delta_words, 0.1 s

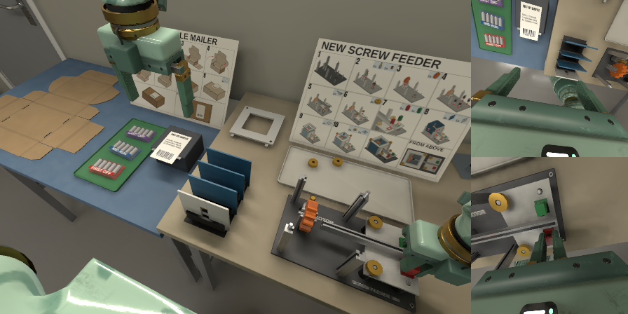R 335 463 119, 0 100 0, 92 0 -39, 13. L -138 249 343, 0 100 0, 92 0 -39, 110. Base. Camera 1383, 0 76 65, 100 0 0

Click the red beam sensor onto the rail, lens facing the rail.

R near 1 tipaway 0 open 15 L right 0 tipaway 0
